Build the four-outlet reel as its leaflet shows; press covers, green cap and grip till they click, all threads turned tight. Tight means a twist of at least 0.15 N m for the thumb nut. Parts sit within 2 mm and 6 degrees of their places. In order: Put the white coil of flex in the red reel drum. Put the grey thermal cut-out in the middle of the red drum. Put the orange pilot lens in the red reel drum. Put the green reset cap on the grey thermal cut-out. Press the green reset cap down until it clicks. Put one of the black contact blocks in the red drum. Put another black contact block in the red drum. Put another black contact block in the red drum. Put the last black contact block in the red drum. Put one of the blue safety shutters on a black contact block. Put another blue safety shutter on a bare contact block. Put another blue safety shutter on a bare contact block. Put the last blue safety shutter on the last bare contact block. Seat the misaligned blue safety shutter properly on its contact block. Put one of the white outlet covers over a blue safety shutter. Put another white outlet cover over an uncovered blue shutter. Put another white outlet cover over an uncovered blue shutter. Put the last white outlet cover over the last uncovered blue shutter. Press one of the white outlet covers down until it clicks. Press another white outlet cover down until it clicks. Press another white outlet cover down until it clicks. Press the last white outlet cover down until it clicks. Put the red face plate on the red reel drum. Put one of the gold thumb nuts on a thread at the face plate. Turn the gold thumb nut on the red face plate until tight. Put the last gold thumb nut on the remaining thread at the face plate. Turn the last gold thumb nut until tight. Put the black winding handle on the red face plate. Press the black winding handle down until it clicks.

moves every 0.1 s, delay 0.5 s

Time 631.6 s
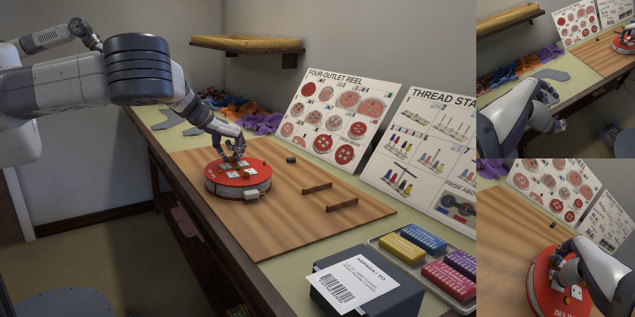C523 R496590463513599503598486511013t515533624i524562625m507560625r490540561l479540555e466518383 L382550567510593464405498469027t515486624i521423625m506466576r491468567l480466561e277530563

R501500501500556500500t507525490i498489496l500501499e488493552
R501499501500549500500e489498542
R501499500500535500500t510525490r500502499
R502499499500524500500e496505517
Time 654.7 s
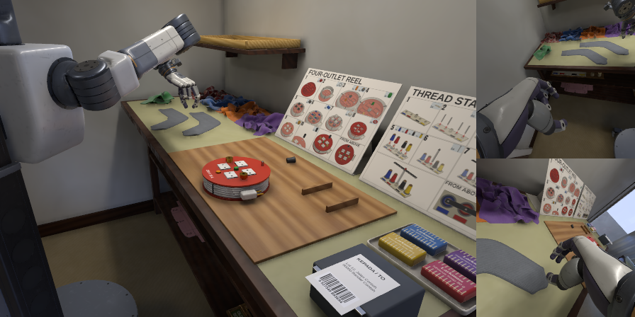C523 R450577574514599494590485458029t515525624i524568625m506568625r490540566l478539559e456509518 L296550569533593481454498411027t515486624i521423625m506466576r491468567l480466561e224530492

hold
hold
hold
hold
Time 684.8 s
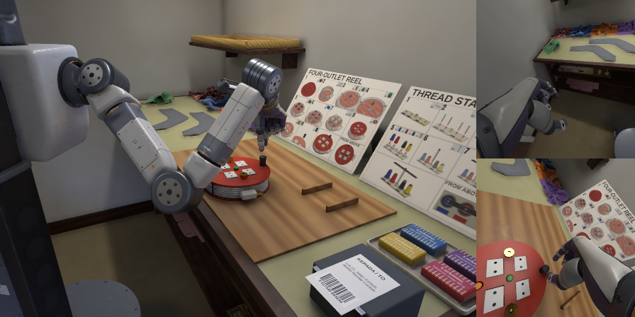C523 R521578457500600500532500595016t515525624i516569625m506543574r490541566l478539560e467588408 L289550565534593484461498408027t515486624i521423625m506466576r491468567l480466561e222531483

hold
hold
hold
R494502500500494499500e496497492
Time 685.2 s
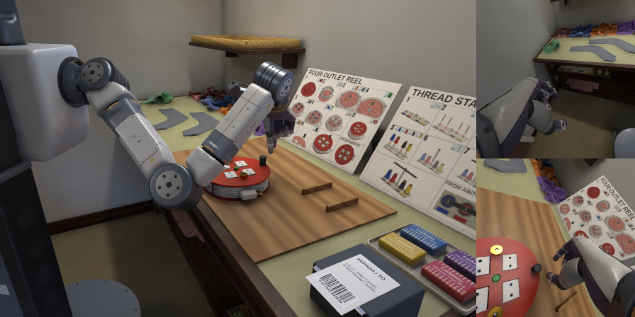C523 R526579457499600500532500595016t515525624i516569625m506543574r490541566l478539560e468584404 L289550565534593484461498408027t515486624i521423625m506466576r491468567l480466561e222531483

R489506499500487498500e492493485
R485508498500483498500e489491481
R485510498501483498500e489491483
R488512499501487499500e490496488
R493514500500492499500
R497515500
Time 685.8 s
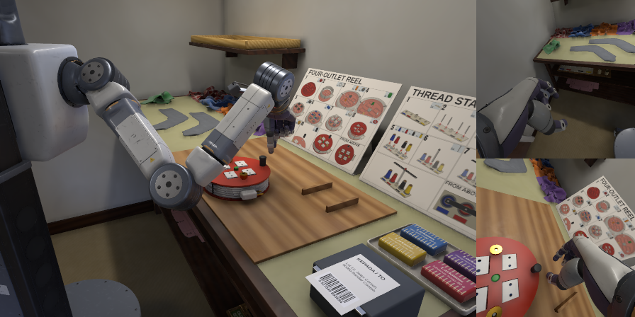C523 R525580457500600500527500596016t515525624i516569625m506543574r490541566l478539560e467582401 L289550565534593484461498408027t515486624i521423625m506466576r491468567l480466561e222531483

R499514500
R500509500
hold
hold
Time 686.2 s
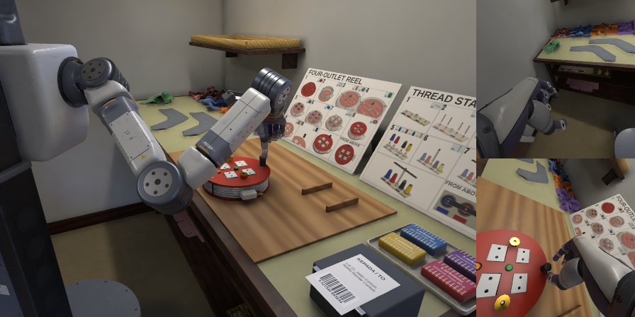C523 R520584457503600501507499600016t515525624i516569625m506543574r490541566l478539560e463581396 L289550565534593484461498408027t515486624i521423625m506466576r491468567l480466561e222531483

hold
hold
hold
R500500499
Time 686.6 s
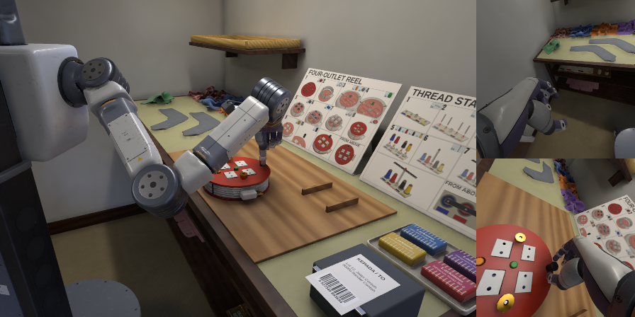C523 R520588457503600501506499600016t515525624i516569625m506543574r490541566l478539560e461582396 L289550565534593484461498408027t515486624i521423625m506466576r491468567l480466561e223531483

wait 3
Rt500505500i500495500
hold
Rt500505500
Rt500504500i500495500
Rt500504500i500495500
Rt500504500i500495500
Rt500502499i500497499
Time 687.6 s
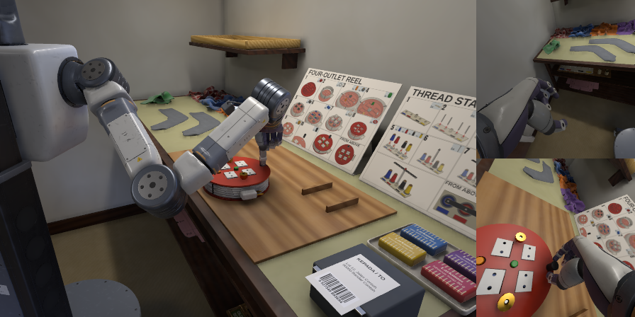C523 R520588456503600501506499600011t515529624i516565626m506543574r490541566l478539560e461582396 L289550565534593484461498408027t515486624i521423625m506466576r491468567l480466561e222531483

Rt500506498i501493498m500500498r500500499l501501499
Rt501511496i502489496m500500497r500500497l501501497
hold
R500496500t501512497i502488496m500500497r500500497
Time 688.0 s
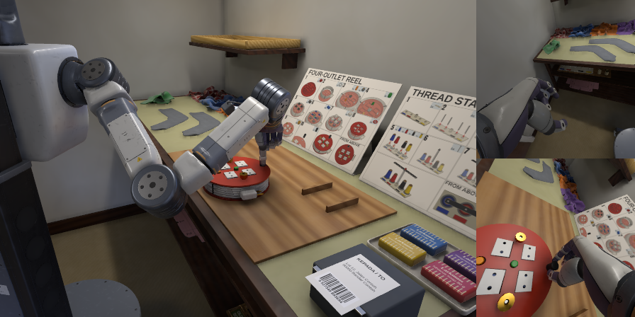C523 R520588456503600501506499600006t515531625i515562626m506543574r490541566l478539560e461582396 L289550565534593484461498408027t515486624i521423625m506466576r491468567l480466561e223531483

R500488500m500500497r500500497l501500498
R500483500500502500500m500500497l501500498
R500483500500507501500m500500497r500500497l500500498e505496501
R500487501500512502500m500500497r500500497l500500498e502499501
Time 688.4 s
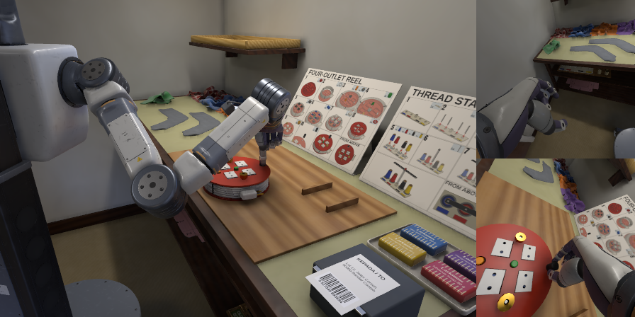C523 R520588456503600501506499600005t515532624i516561625m506544572r490541564l479540557e461582396 L289550565534593484461498408027t515486624i521423625m506466576r491468567l480466561e223531483

R500493501500516502500e497502500
R500500500500515502500m500500497r500501497l500501498
R500505499500512501500
R500507500500508501500
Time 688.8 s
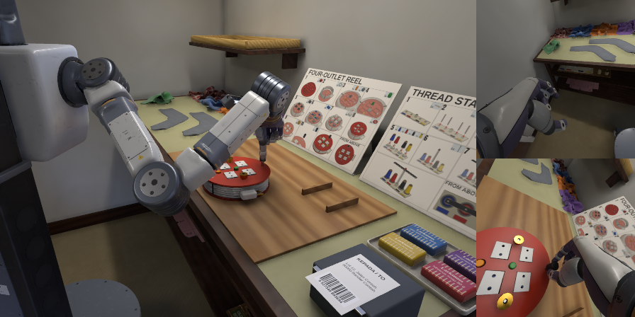C523 R520583456503600501509499600005t515532624i516561625m506544568r490540561l479540555e463580396 L289550565534593484461498408027t515486624i521423625m506466576r491468567l480466561e222531483

Ri501489497m500501498r500501499l500501498
hold
hold
Ri502488496r499501499
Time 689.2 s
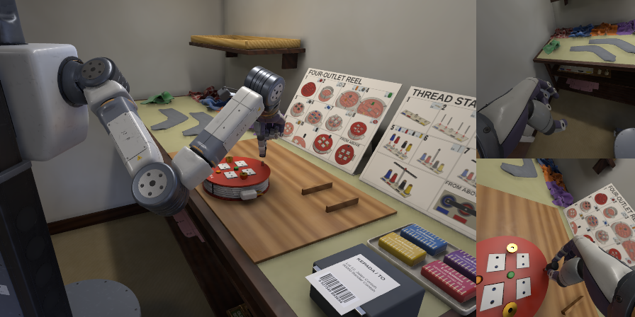C523 R520582456500600500528500596005t515533624i516561625m507544565r490541557l478541553e461581395 L289550565534593484461498408027t515486624i521423625m506466576r491468567l480466561e222531483

hold
hold
hold
R500502499
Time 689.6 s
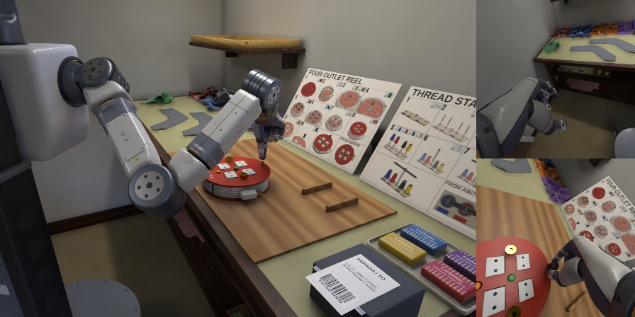C523 R520583457500600500531500595005t515533624i515561626m507545563r490542557l478541551e460581395 L289550565534593484461498408027t515486624i521423625m506466576r491468567l480466561e222531483

R500504499
R500505499
R500503500
R500502500
R500502500
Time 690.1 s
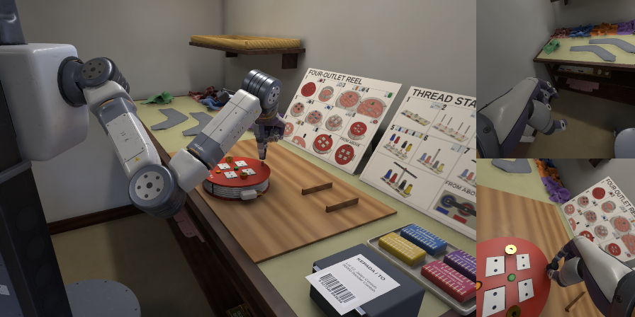C523 R520583457500600500531500595005t515533624i516561625m507545563r489543556l478542551e460582395 L289550565534593484461498408027t515486624i521423625m506466576r491468567l480466561e222531483

R500504500e499505503
R500504500e500511509
R500505500e504527527
R500505500e508539547
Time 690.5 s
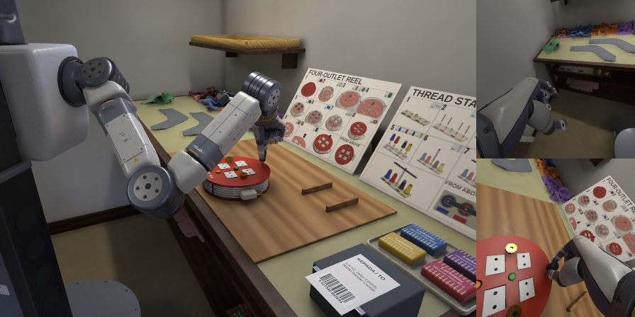C523 R520585456500600500531500595005t515533624i516561625m507545563r489543556l478542551e459582395 L289550565534593484461498408027t515486624i521423625m506466576r491468567l480466561e222531483

R500505500e510540558
R500503501e510530555
R500502500e507516536
hold
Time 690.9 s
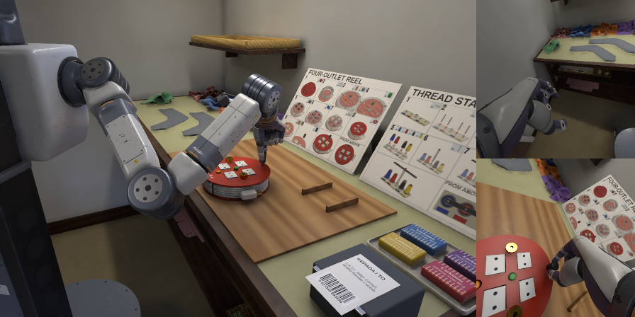C523 R520586456500600500531500595005t515533624i515561625m507545563r489543556l478542551e460587399 L289550565534593484461498408027t515486624i521423625m506466576r491468567l480466561e222531483

hold
R500501500
hold
hold
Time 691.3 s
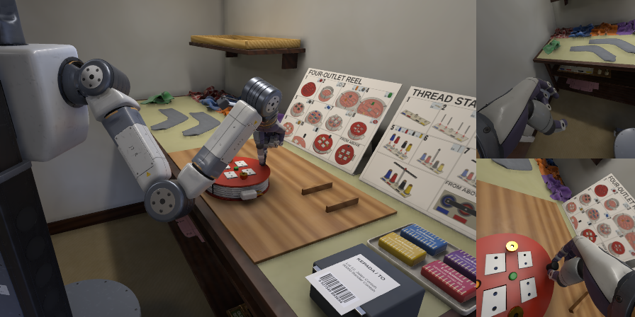C523 R520588456500600501532499595005t515533624i515561625m507545563r489543556l478542551e463599418 L289550565534593484461498408027t515486624i521423625m506466576r491468567l480466561e223531483

hold
Rt501508497i501491497
Rt500503499i500497499
Rt500499500i500501500
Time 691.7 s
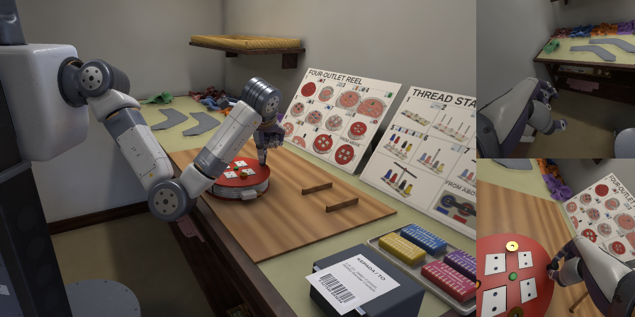C523 R520588456500600500531500595005t515533624i515561625m507545563r489543556l478542551e463599417 L289550565534593484461498408027t515486624i521423625m506466576r491468567l480466561e223531483

Rt500497500i500503500
Rt500495500i500505500
Rt500493500i499507500m500498503r500500503l500499504
Rt500495500i499505500m500498505r500499504l500499503
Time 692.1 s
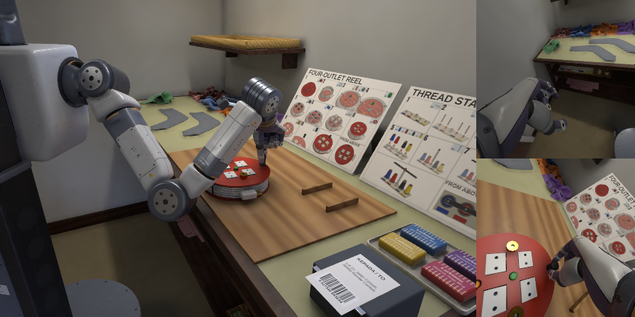C523 R520588456500600500531500595006t515532624i515561625m507545563r489543556l478542551e463599417 L289550565534593484461498408027t515486624i521423625m506466576r491468567l480466561e223531483

Rt500498500i500502500m500499509r501498507l501498506
R500499500r500499504l501499503
R500494500r500501504
R500489500m500500502r500500502l500500502e506492494
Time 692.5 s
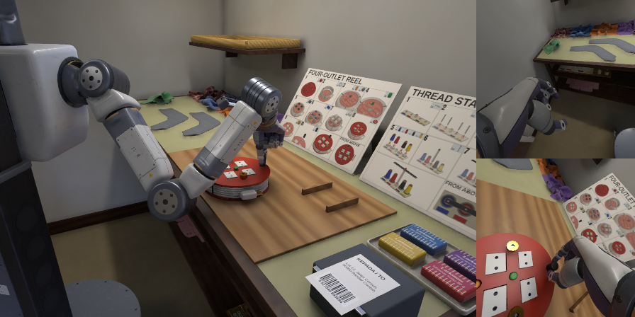C523 R519588456500600500531500595013t515527624i515566626m507544564r489543556l478541551e463599417 L289550565534593484461498408027t515486624i521423625m506466576r491468567l480466561e222531483

R500482500m500500502r500500502e508486487
R500478500e509481483
R500479500r500499501l501500502e509482484
R500484500r500499501e507486488 L500500500
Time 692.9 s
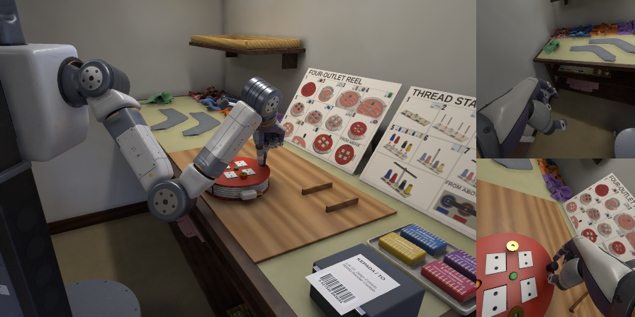C523 R519587456500600500531500595016t515525624i515569626m507543572r490541563l478540556e463598417 L289550565534593484461498408027t515486624i521423625m506466576r491468567l480466561e222531483

R500491500e504492494
Rr500500501
hold
hold
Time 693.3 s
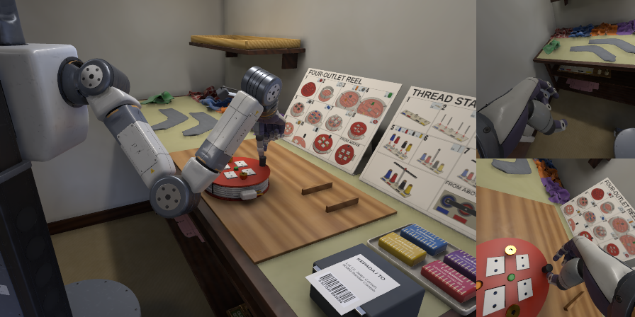C523 R519579456500600500531500595016t515525624i515569626m507543574r490541565l478539558e466592412 L289550565534593484461498408027t515486624i521423625m506466576r491468567l480466561e222531483

hold
R506502500e500495493
R513503501e501489487
R517503501e502483483
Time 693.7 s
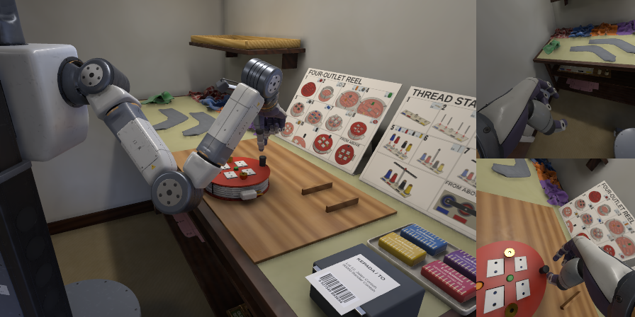C523 R519577456500600500531500595016t515525624i515569626m507543574r490540566l479539560e467590410 L289550565534593484461498408027t515486624i521423625m506466576r491468567l480466561e223531483

R516501501e503483485
R511501501e502489490
hold
hold
hold
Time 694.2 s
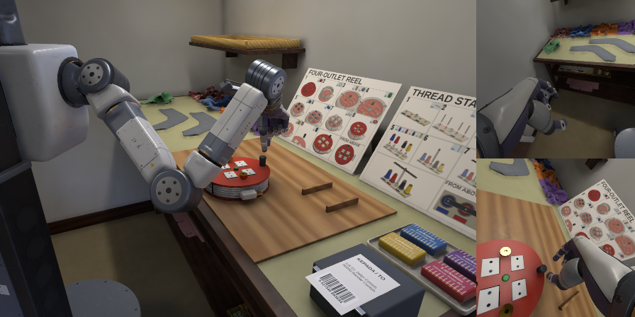C523 R523578456500600500531500595016t515525624i515569626m507543574r490540566l479539560e468586406 L289550565534593484461498408027t515486624i521423625m506466576r491468567l480466561e223531483

hold
R495503499502500503500e494498493
R490506498504500507500e490496487
R486510497506500510500e486496483
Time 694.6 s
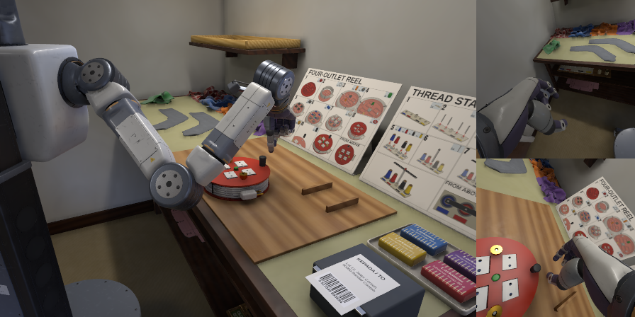C523 R526578457500600500531500595016t515525624i515569626m507543574r490540566l479539560e469583404 L289550565534593484461498408027t515486624i521423625m506466576r491468567l480466561e223531483

R486512498507500511500e486497485
R490513499e488501490
R495514500502500503500
R499514500
R500512500
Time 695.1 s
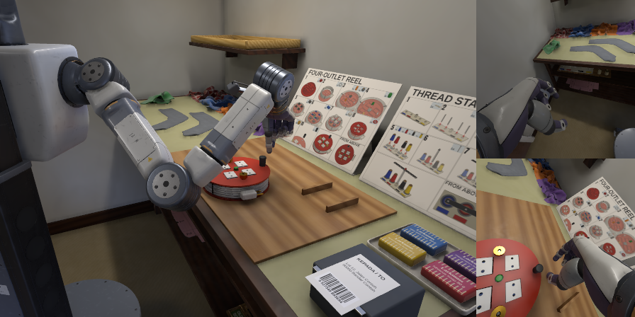C523 R524580456494600504531498595016t515525624i515569626m507543574r490540566l479539560e465582400 L289550565534593484461498408027t515486624i521423625m506466576r491468567l480466561e223531483

R501508500
R500504500
hold
hold
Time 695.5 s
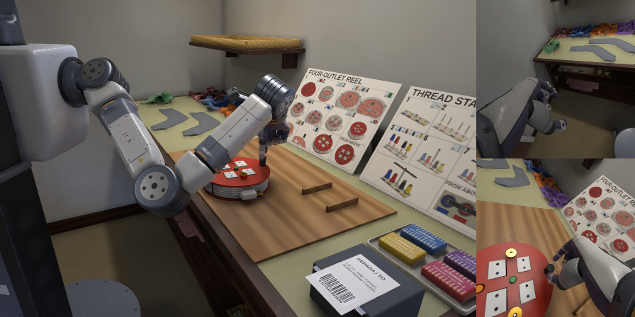C523 R520585456486599509531496595016t515525624i515569626m507543574r490540566l479539560e461583397 L289550565534593484461498408027t515486624i521423625m506466576r491468567l480466561e223531483

hold
Rt500505500i500494500
hold
Ri500494500
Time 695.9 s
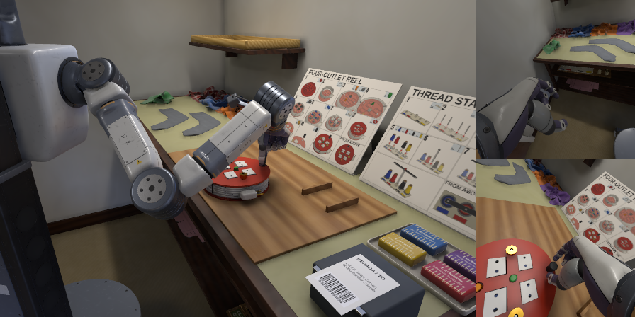C523 R520587456486599509532496595016t515525624i515569626m507543574r490540566l479539560e460584397 L289550565534593484461498408027t515486624i521423625m506466576r491468567l480466561e223531483

Rt500504500i500494500
Rt500504500i500494500
Rt501500500i500498499
Rt501504499i501494498r500500499l500500499
Rt501509497i502491496m500500497r500500497l500500497
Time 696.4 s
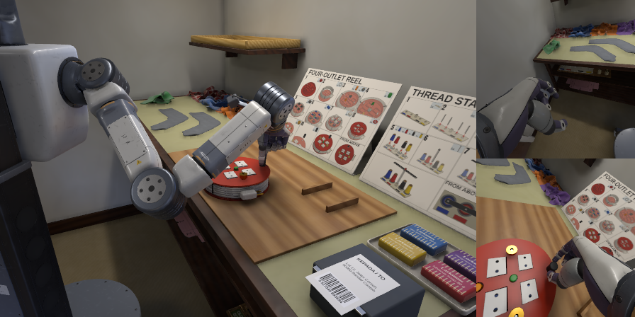C523 R520587456486599509532496595009t515530624i515563626m507543574r490540566l479539560e460584397 L289550565534593484461498408027t515486624i521423625m506466576r491468567l480466561e223531483

Rt501512496i502489496
Rm500500497r500500497
R500495500t500512497i501489497m500500497r500500497l501501498
R500486500500500501500m500500497l501501498
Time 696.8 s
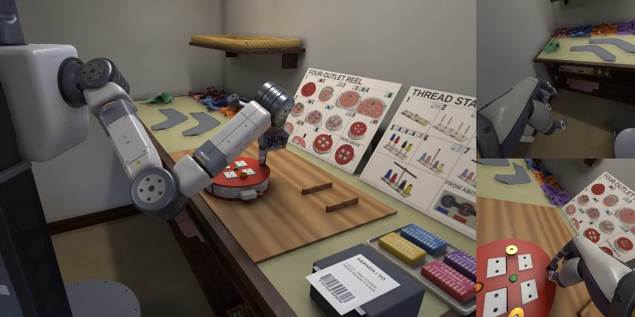C523 R520587456486599509531496595008t515529625i515561626m507543574r490540566l479539559e461584397 L289550565534593484461498408027t515486624i521423625m506466576r491468567l480466561e223531483

R500483500499500502500t501511497m500500497r500500497l501501498
R501491500498500505500m500500497r500500497l500500498e509487497
R501499501498500505500e506489497
Rm500500497r500501497l500500498
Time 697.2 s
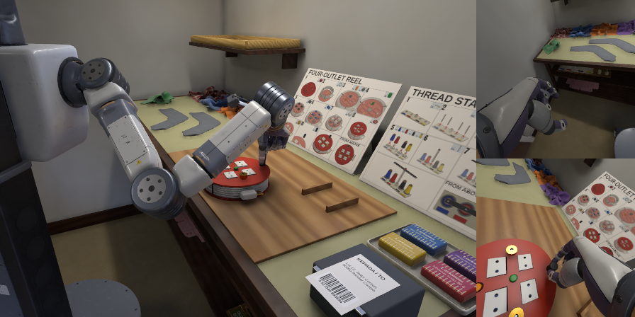C523 R520587456486599509532496595006t515531624i516560625m507543571r490540562l479540556e461584397 L289550565534593484461498408027t515486624i521423625m506466576r491468567l480466561e223531483

hold
Rm500500497l500501498
hold
Rm500501498r500501499
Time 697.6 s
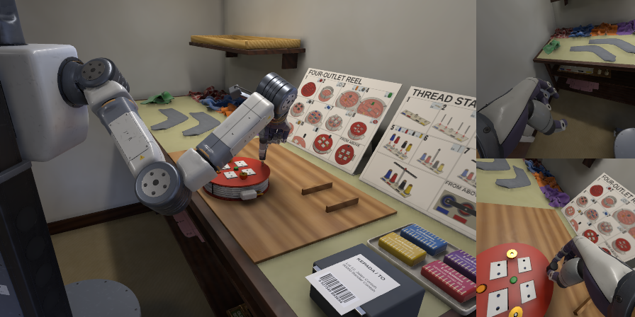C523 R520583456481598507532499595006t515531624i516560625m507544567r490540559l479540554e464579396 L289550565534593484461498408027t515486624i521423625m506466576r491468567l480466561e223531483

hold
hold
R501502501500500501500
R501505501499500501500
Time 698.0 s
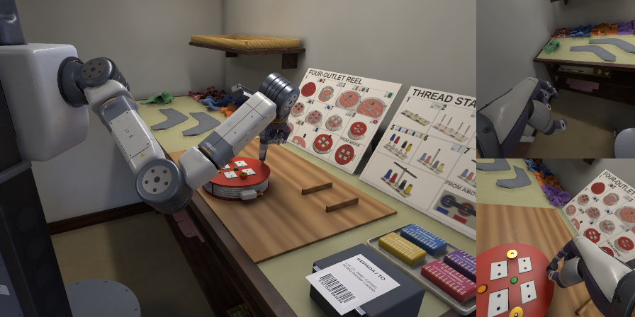C523 R520583457481598507532500595006t515531624i516560625m507544564r490541557l478541552e464579396 L289550565534593484461498408027t515486624i521423625m506466576r491468567l480466561e223531483

R501505501499500501500
R501504501
hold
R500502500
R500503500
R500505500
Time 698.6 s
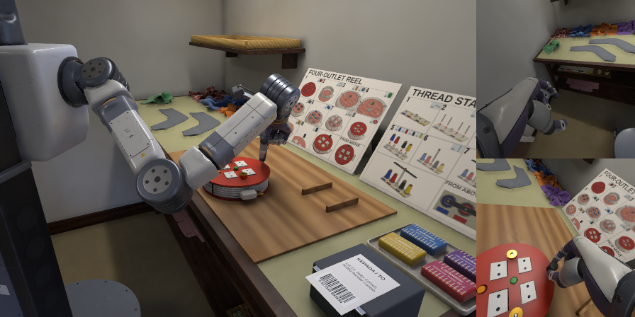C523 R520584457480598506532501595006t515531624i516560625m507545563r490542556l478541551e464579396 L289550565534593484461498408027t515486624i521423625m506466576r491468567l480466561e223531483

R500505500
R500505500
R500504500
R500504500
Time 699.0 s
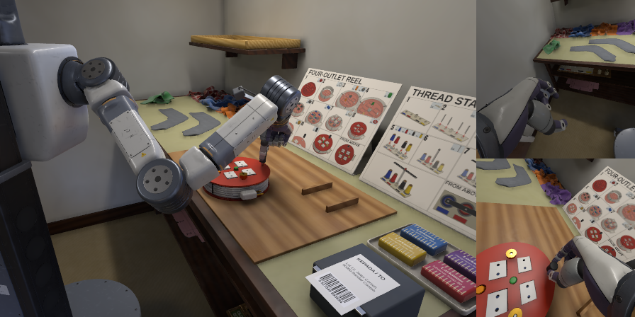C523 R520585457480598506532501595006t515531624i515560625m507545563r490542556l478541551e464579396 L289550565534593484461498408027t515486624i521423625m506466576r491468567l480466561e223531483

R500503500
hold
hold
Rt500506499i501494499
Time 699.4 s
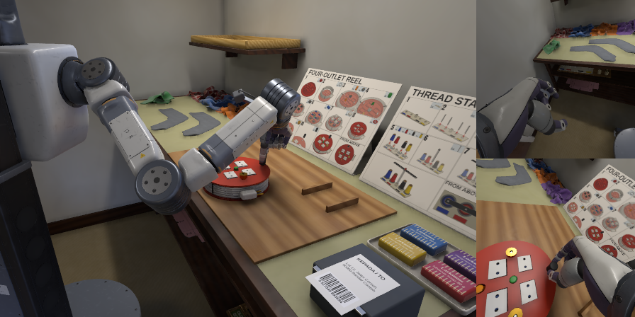C523 R520587457480598506532501595006t515531624i516560625m507545563r490542556l478541551e463580396 L289550565534593484461498408027t515486624i521423625m506466576r491468567l480466561e223531483

Rt501500500i500499500
Rt500498500i500502500
Rt500496500i499504500
hold
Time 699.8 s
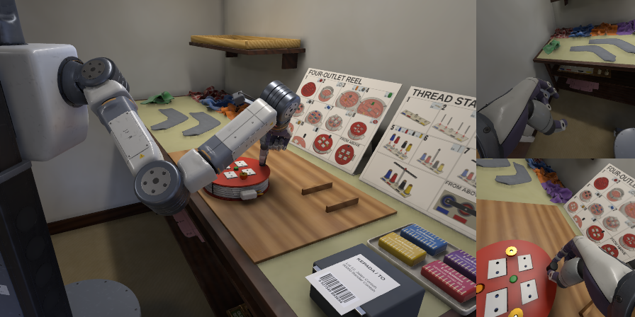C523 R520588457480598506532501595006t515531624i516560625m507545563r490542556l478541551e463580396 L289550565534593484461498408027t515486624i521423625m506466576r491468567l480466561e223531483

hold
Rt500501500i500503500m500500502r500499502l500499503
Rt500501500m499499507r500498506
Rm499499505r500500505l501497504
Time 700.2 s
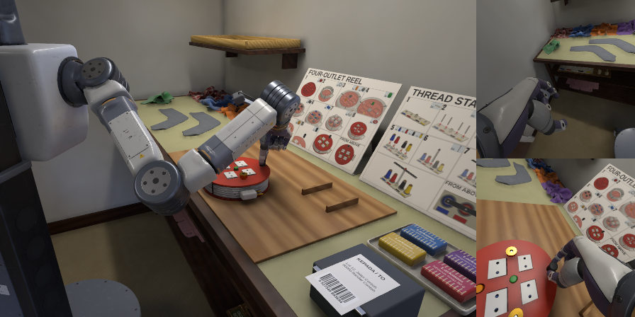C523 R520588457480598506532501595009t515529624i515561626m507545563r490542556l478541551e463580396 L289550565534593484461498408027t515486624i521423625m506466576r491468567l480466561e223531483

Rm500498505r500499503l501499505
R500496500m500498504r500500502
R500489500m500499504r500500502
R500483500r500500502l500500502
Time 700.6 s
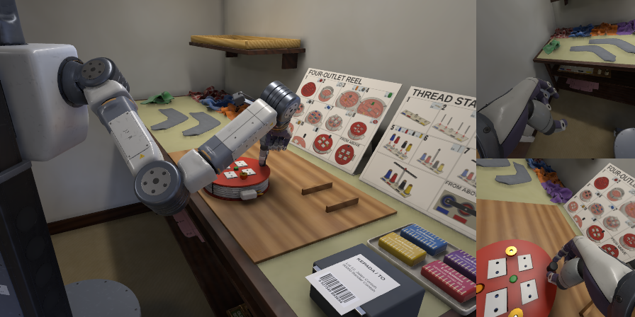C523 R520588457480598506532501595013t515527624i515566626m507544565r490541559l478540553e463580396 L289550565534593484461498408027t515486624i521423625m506466576r491468567l480466561e223531483

R500481500m500501502r500500502
R500485501r499500502
R500491501r499500502
Rm500501501
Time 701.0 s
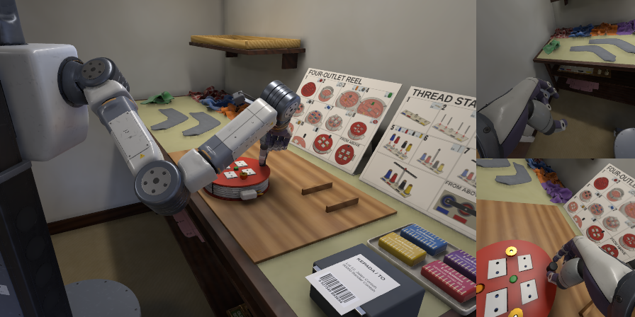C523 R520586457480598506532501595012t515528624i515567626m506542571r491540563l479539558e464579396 L289550565534593484461498408027t515486624i521423625m506466576r491468567l480466561e223531483

Rm500501501r500500501
hold
hold
Rt515505500i500507501m499500506r500500501
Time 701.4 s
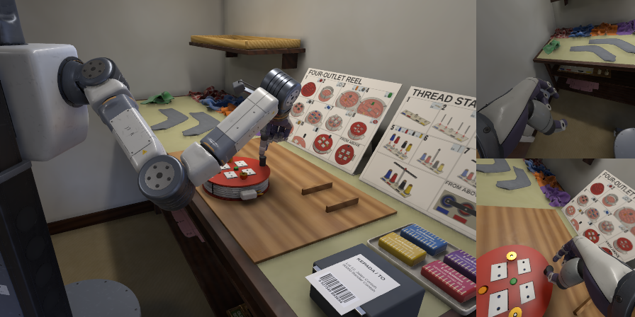C523 R520581457480598506532501595012t515528624i515567626m507542573r490540565l479539559e466576396 L289550565534593484461498408027t515486624i521423625m506466576r491468567l480466561e223531483

Rt538523492i501538497m498510531r500498515l500499506
Rt549542477i505561484m496553551r497523547l497508530
Rt537556462i507563473m497597530r493574549l487542544
Rt505558455i508538478m500599497r493605514l481574526
Rt488540469i507516487r495583486l482574498
Rt490517486i505505494m502513492r500529486l493541487
